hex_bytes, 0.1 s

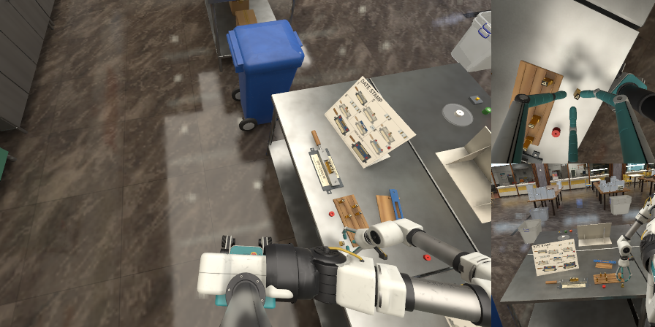R 477 1074 94, 1 100 0, -100 1 -8, 32, tips 0 -22 199, 20 12 199, -19 11 199. Base. Camera 1997, -1 91 42, 100 1 0

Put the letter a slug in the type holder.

800800800800800800D1A800800800800800800800800800800800800
